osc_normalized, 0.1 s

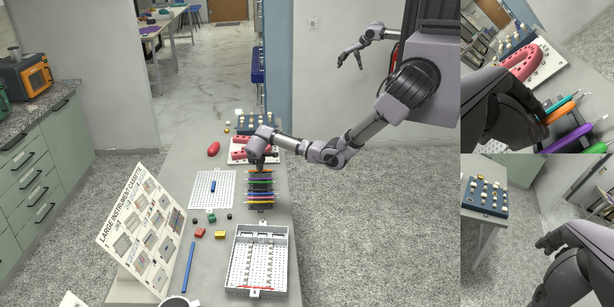R 489 -630 332, 0 0 -100, 100 0 0, 96, tips 15 -12 123, 26 105 124, 5 106 125, -16 106 122, -40 102 103. L 608 109 62, 6 -8 -99, -53 84 -10, 6, tips 15 -37 125, 21 -57 126, 5 -57 125, -12 -41 57, -27 -39 53. Base. Camera -135 1263 946, 53 -68 -50, -81 -58 -8

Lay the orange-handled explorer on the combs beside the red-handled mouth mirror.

[0.000, 0.000, 0.000, 0.000, 0.000, 0.000, -1.00, 0.000, 0.000, 0.000, 0.000, 0.000, 0.000, 0.000, 0.000, 0.000, 0.000, 0.000, 0.000, 0.000, 0.000, 0.000, -0.082, 0.143, 0.009, 0.004, 0.004, -0.007, 1.00, 0.000, 0.000, 0.000, 0.000, 0.000, 0.000, 0.000, 0.000, 0.000, 0.000, 0.000, 0.000, 0.000, 0.000, 0.000, 0.000, 0.000, 0.000]
